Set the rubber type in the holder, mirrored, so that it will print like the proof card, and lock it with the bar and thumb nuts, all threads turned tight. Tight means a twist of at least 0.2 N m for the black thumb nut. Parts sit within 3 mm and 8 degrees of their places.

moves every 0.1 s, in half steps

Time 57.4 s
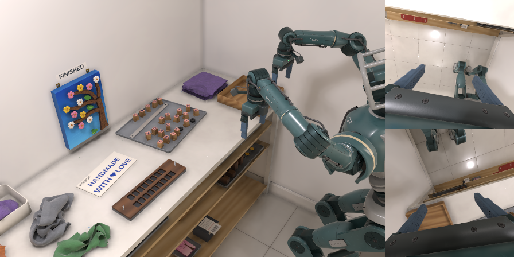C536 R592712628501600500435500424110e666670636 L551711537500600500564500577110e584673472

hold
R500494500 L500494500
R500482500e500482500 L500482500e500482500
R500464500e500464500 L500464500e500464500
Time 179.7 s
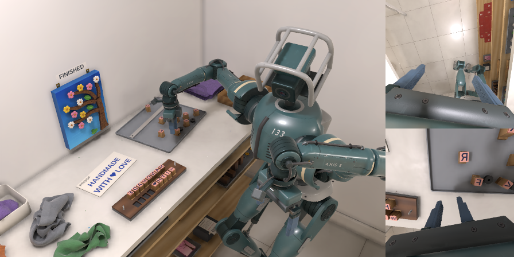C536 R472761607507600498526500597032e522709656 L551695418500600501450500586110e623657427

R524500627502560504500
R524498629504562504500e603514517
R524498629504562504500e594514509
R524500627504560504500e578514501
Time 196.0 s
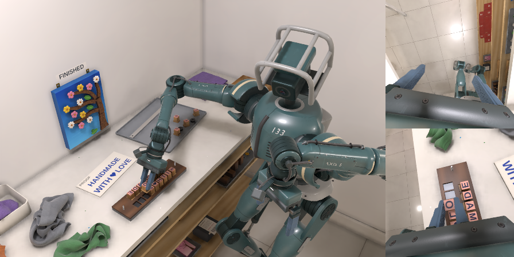C536 R448766516471587459418500558020e476707612 L551695418500600500450500586110e623656426

hold
hold
R500512500e500500500
R498526498e498502496
R498534498
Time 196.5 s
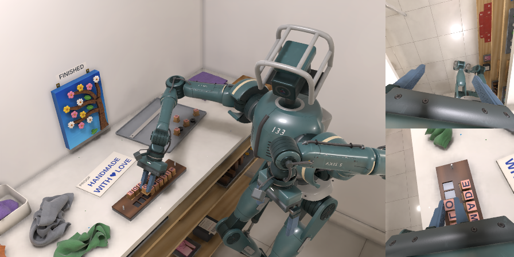C536 R448770516472587459418500558020e476707612 L551695418500600500450500586110e623656426

R498532500
R502526500
R502520500
R502514500
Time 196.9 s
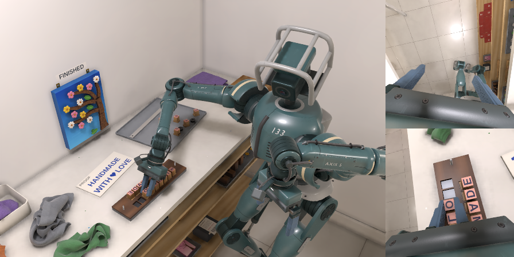C536 R448775516471587459418500558020e475710611 L551695418500600500450500586110e623656426

R502512500
hold
hold
hold
R502502498500498500512
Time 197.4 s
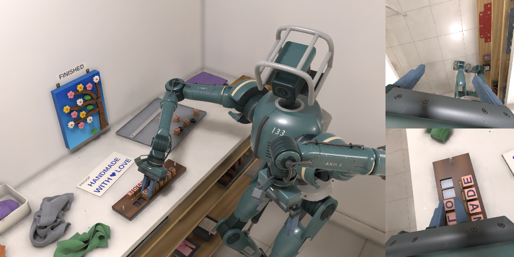C536 R448776516471587459418500558020e475710611 L551695418500600500450500586110e623656426

hold
R500502498500500500500
R498500500
R500490500
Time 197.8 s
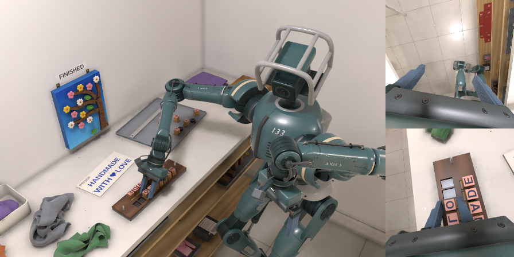C536 R448776516471587459418500557032e475710611 L551695418500600500450500586110e623656426

R500472500
R502456508
R507446522500498500500
R514448552504492498500
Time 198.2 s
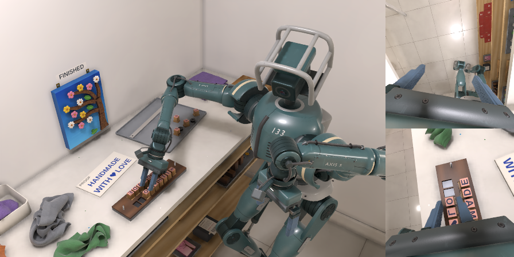C536 R449767519472587459417500556032e476708614 L551695418500600500450500586110e623656426

R527460587508480496500
R536474615512470494500
R540488627514464492500
R540496633516460491500
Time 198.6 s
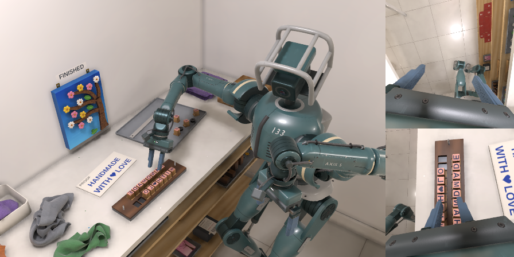C536 R456762543484591462407500537032e488705633 L551695418500600500450500586110e623656426

R541500635518460493500
R541500637518460495500
R541500637518458495500
R541500637518458497500
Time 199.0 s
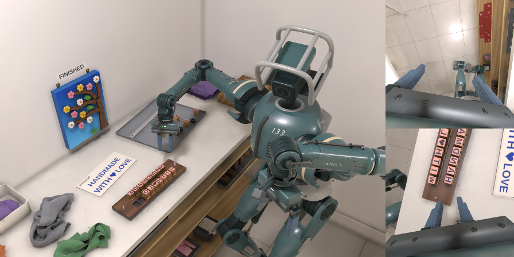C536 R465761572497596470400499508032e506706649 L551695418500600500450500586110e623656426

R541500639520458499500
R539500639520460499500e593512539
R537500639520460499500e593518533
R537498639518460501500
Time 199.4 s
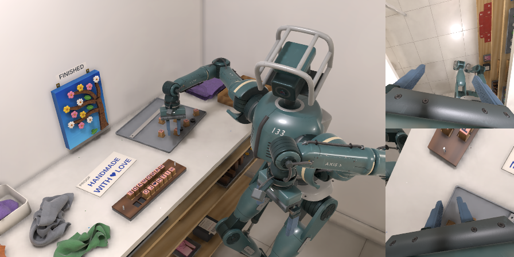C536 R473761600503599483402499479032e526708658 L551694418500600500450500586110e623656426

R537498641518458503500
R537502641518460505500
R535504639518460507500e594500507
R532512629516466505500e582500501
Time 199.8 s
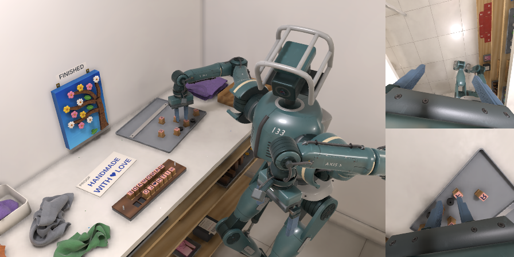C536 R480761629501600495413499451032e547709661 L551695418500600500450500586110e623656426

R528524611512476504500e568500498
R519532579508486502500e544504497
R509534544504494502500
R503528516
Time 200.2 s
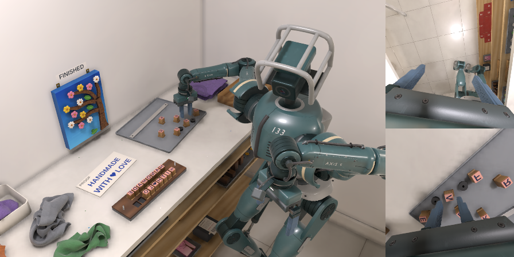C536 R484768643500600500417500444032e557709660 L551694418500600500450500586110e623656426

R502516506
R500506502
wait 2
R500500500
hold
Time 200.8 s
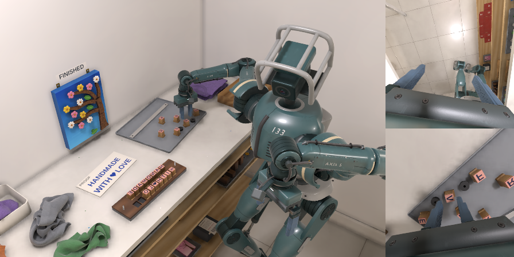C536 R484769644500600500417500444032e557709660 L551695418500600500450500586110e623656426

R500506500500498500500
R502516500
R502526500500498500500
R500536498
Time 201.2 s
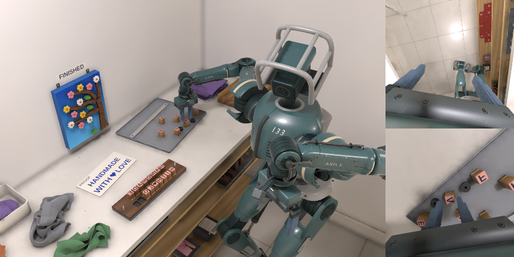C536 R484772644500600500418500443032e557709660 L551695418500600500450500586110e623656426

R500536500
R500526500
R500514500e500506500
Re500506500
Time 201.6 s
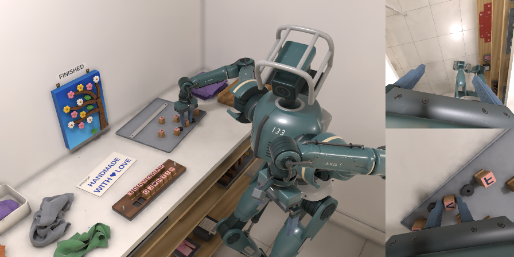C536 R484778643500600500418500443032e556710660 L551695418500600500450500586110e623656426

hold
hold
R500500500500500500480
hold
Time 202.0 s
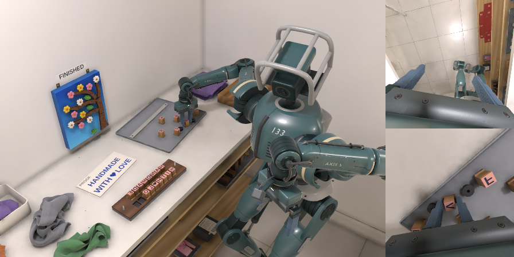C536 R484778643500600500418500443026e556710660 L551695418500600500450500586110e623656426

hold
hold
hold
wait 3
R500482500
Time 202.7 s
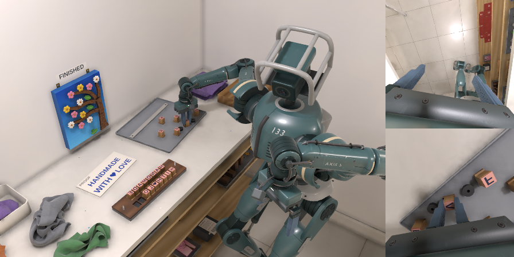C536 R484778644500600500418500443021e556710660 L551695418500600500450500586110e623656426

R500460498
R500440494e506498500
R498430486500502500500e498498500
R487438458500506500500e478498503
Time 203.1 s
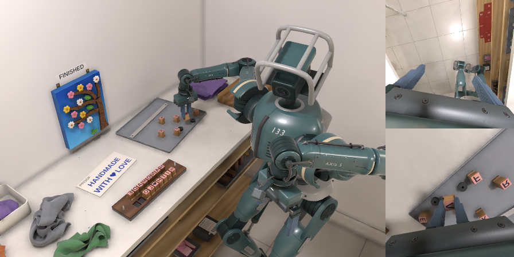C536 R483765641499600500417499444021e557709660 L551694418500600500450500586110e623656426

R478454427500512498500
R467470397500522498500
R462482379500532500500
R462492371500538500500
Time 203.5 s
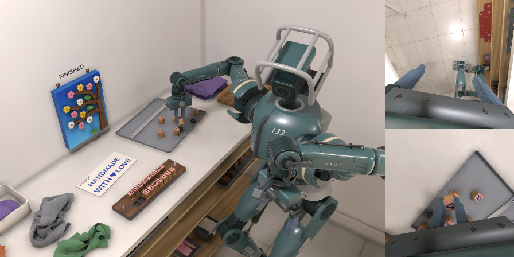C536 R477759622500600501410500456021e542707660 L551695418500600500450500586110e623656426

R462496369498538500500e383496480
R460498367498538502500e375498466
R460498367498540502500
R460498367498540500500
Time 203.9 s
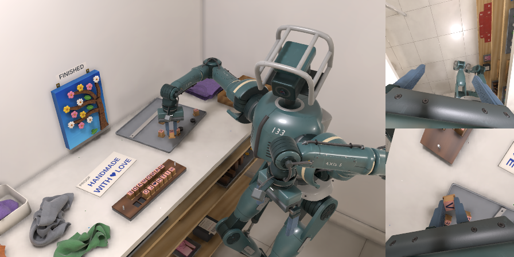C536 R468759591500600500401500486021e516706654 L551695418500600500450500586110e623656426

R460496367498540500500
R462498367500540500500
R462498367500538500500
R460496369498538502500e408488395
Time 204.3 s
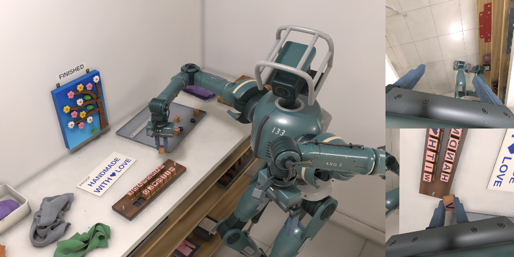C536 R460758563501600501401501514021e490704635 L551695418500600500450500586110e623656426

R460496369498538502500e420484389
R460496369498538502500e430492380
R462498367500538500500e442496374
R462500369498538500500
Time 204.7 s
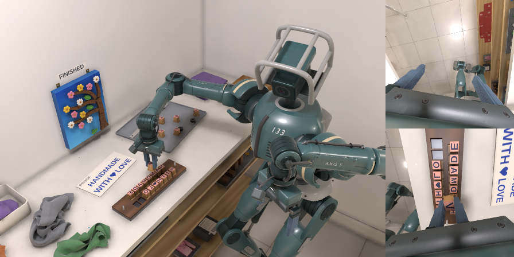C536 R452758535501600501409501541021e475702610 L551695418500600500450500586110e623656426

R462506373498536502500
R464518387498528502500
R471530409500518502500
R480534447500510502500
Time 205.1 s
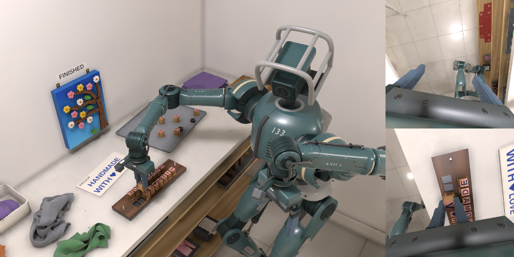C536 R446762513500600500418500557021e470704586 L551695418500600500450500586110e623656426

R489532478
R494522496
R498514498
hold
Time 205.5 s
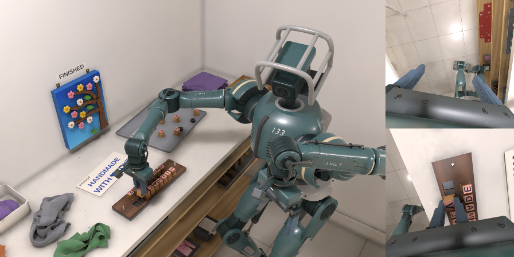C536 R445767511500600500418500557021e470706582 L551695418500600500450500586110e623656426

hold
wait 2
R498514504
R498528506
R498534504
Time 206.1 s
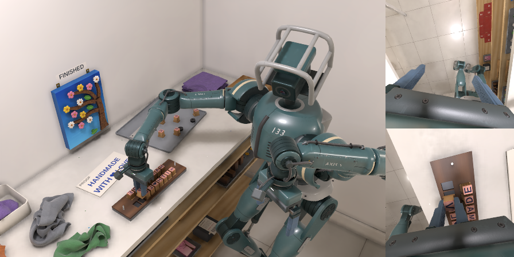C536 R444769512500600500418500557021e470707582 L551695418500600500450500586110e623656426

R500532502
R500526500
R500520500
R502514498
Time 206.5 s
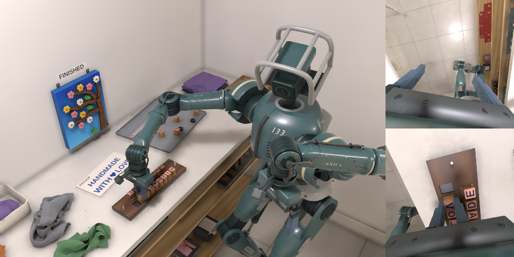C536 R444775512500600500418500558021e470710582 L551695418500600500450500586110e623656426

R502516500
R502510500
hold
hold
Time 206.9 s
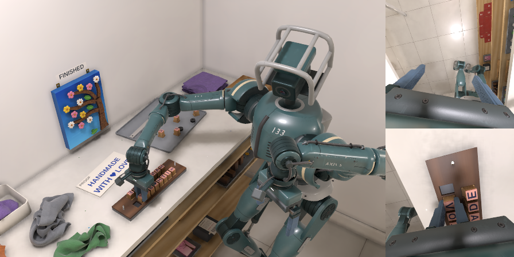C536 R445776512500600500418500558021e470711582 L551695418500600500450500586110e623656426

R502502500500500500512
hold
hold
hold
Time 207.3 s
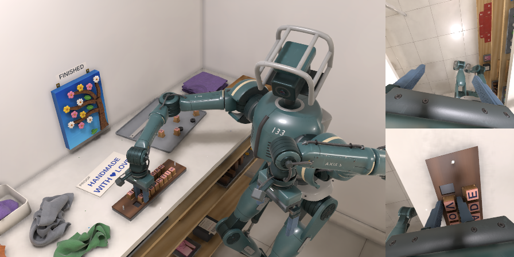C536 R445777512500600500418500558033e470711582 L551695418500600500450500586110e623656426

R498496500
R498482500
R500466502
R504450512
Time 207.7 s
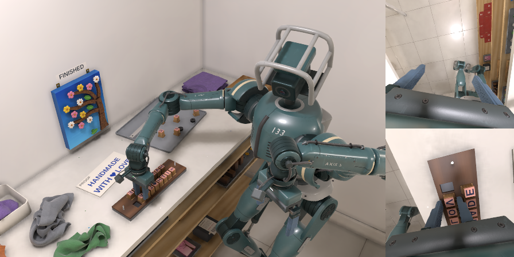C536 R445773512500600500418500557033e470709583 L551695418500600500450500586110e623656426

R511446528500504498500
R520452559500512500500
R529466591500522500500
R536480613500536500500e522482615
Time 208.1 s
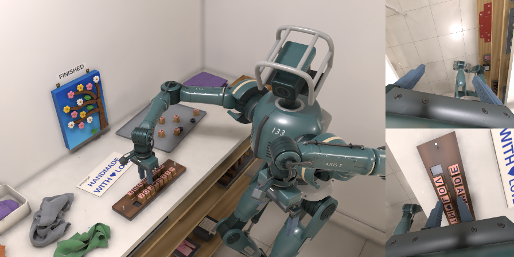C536 R449763527499600500425500567033e471705596 L551695418500600500450500586110e623656426

R540492621500548498500
R542498625500552498500
R540498627500554498500
R540498627500554498500
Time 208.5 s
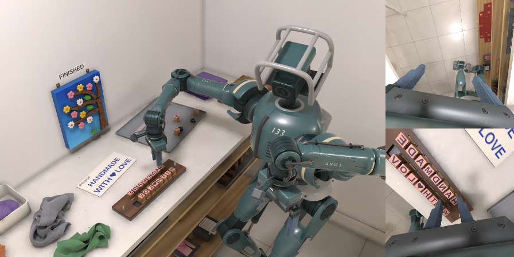C536 R458762553500600499456501590033e480704622 L551695418500600501450500586110e623656426

R542500627502554498500
R542500627502552498500
R540500627502552500500
R540500627500554500500
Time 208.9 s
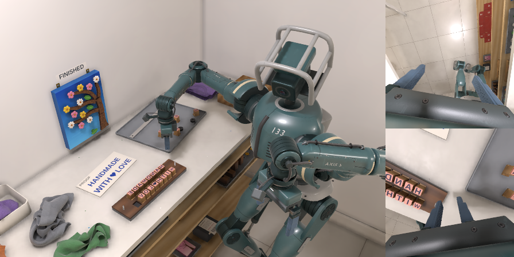C536 R467762579499600500492500600033e499705644 L551695418500600501450500586110e623656426

R542500627500554498500
R542498627500552498500
R540498625502552498500e628510548
R540498625502552500500e629514536
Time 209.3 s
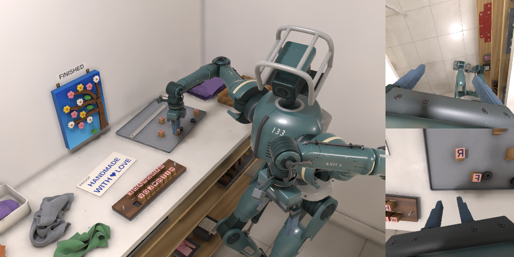C536 R475761606500600500531500595033e526707658 L551695418500600501450500586110e623656426

R540500625500552500500e625512522
R542500627500552500500e618504510
R542498625502552498500e608504502
R542498625502552498500e594504495
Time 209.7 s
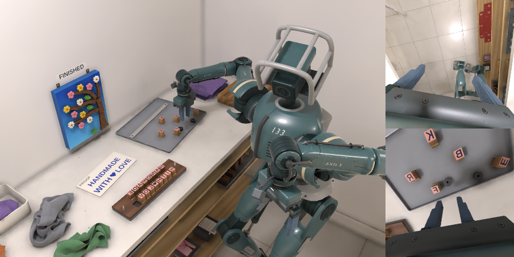C536 R484761632500600500565500576033e552708660 L551694418500600500450500586110e623656426

R540500625500552500500e580504489
R540502625500550500500e570504488
R540508621502546500500e554502488
R536520605502532500500e534504491
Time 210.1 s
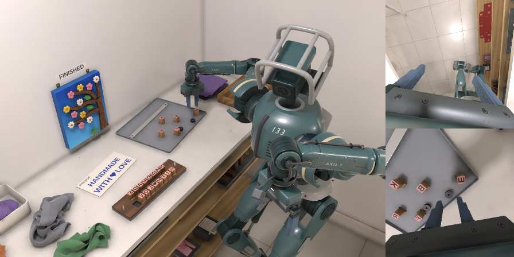C536 R493762658500600500587500549033e567709658 L551695418500600500450500586110e623656426

R527530583502518500500
R516534550500508500500
R507530522
R500520508
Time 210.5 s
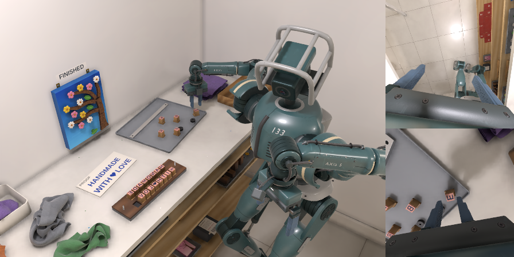C536 R496768668500600499590501544033e570710657 L551695418500600500450500586110e623656426

R500510502502500500500
R500504500
hold
hold
R500510498
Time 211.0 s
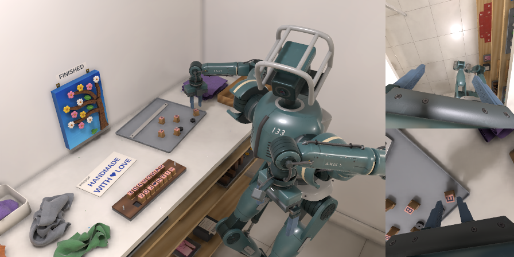C536 R496769668500600500590500544033e570711657 L551695418500600500450500586110e623656426

R500522498
R500534498e496512500
R500540500e494516500
R500532500e496512500
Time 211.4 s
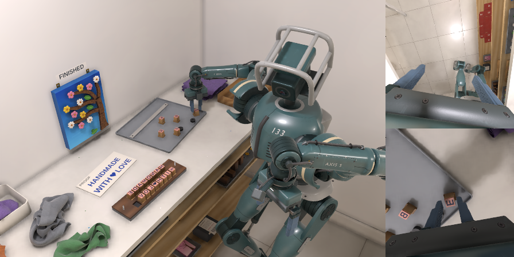C536 R496776667500600500590500544033e570713657 L551695418500600500450500586110e623656426

R500520500e496506500
R500510500e498502500
Re498500500
hold
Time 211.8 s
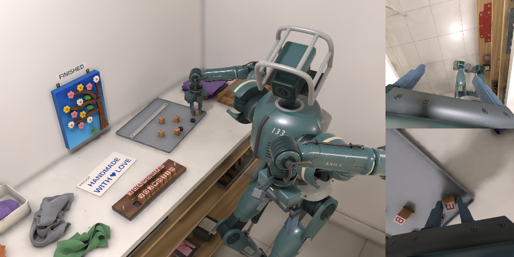C536 R496778668500600500590500544033e570713657 L551695418500600500450500586110e623656426

R500498500500500500480
hold
hold
hold
